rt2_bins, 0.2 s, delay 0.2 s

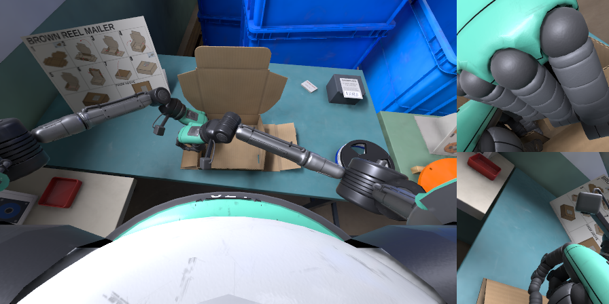R 341 132 88, 4 14 -99, 31 94 15, 0, tips 15 41 104, 20 51 106, 7 44 63, -10 43 56, -22 41 51. L 423 109 38, 0 0 -100, 6 100 0, 0, tips 16 -47 122, 21 -60 126, 3 -59 125, -13 -59 121, -28 -57 109. Base. Head 0 63. Camera 69 0 626, 44 0 -90, 0 -100 0

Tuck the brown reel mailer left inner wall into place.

0 128 128 128 128 128 128 255 128 128 128 128 128 128 128 128 131 128 127 131 129 127 130 128 128 129 128 128 128 255 128 129 128 128 127 129 128 128 128 128 128 128 128 128 128 128 128 128 128 128
